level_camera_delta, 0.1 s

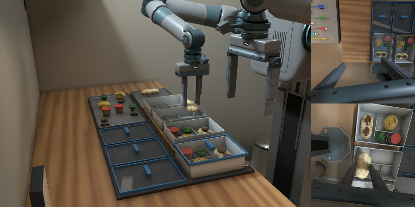R 139 450 1193, -1 100 1, -96 0 -27, 45. L 237 285 759, 0 100 0, -44 0 90, 128. Base. Camera 1399, -1 35 93, 100 2 0

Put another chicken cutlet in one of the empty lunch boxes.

R502502496499497500499 L500500501 B500500500
